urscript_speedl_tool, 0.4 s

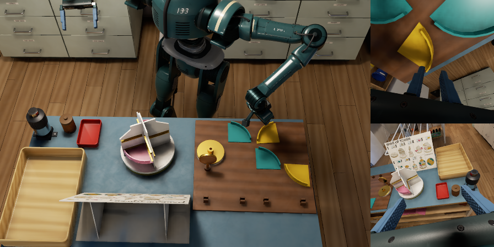R -430 1121 1234, 5 56 -83, -100 2 -5, 110. L 294 1439 1008, 28 94 20, -57 -1 82, 30. Base. Camera 1527, -2 82 57, 100 2 0

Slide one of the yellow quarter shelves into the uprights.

speedl(in_tool([0.000, 0.000, 0.000, 0.00, 0.00, 0.00]), a=5) # right
rq_move(0) # right
speedl(in_tool([-0.011, -0.002, 0.130, 0.00, 0.00, 0.00]), a=5) # left
rq_move(209) # left
set_base([0.000, 0.000, 0.000])
